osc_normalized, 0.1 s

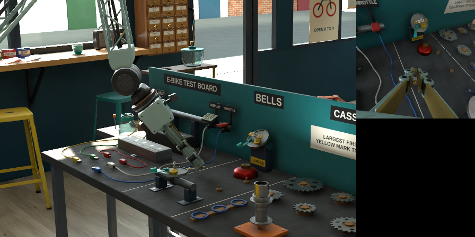R 774 -151 47, 51 -32 -80, -53 -85 0, 11. Camera -331 -1554 616, 58 78 -23, 80 -60 -3

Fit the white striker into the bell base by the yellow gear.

[-0.040, -0.026, 0.054, -0.002, 0.001, -0.099, 1.00]
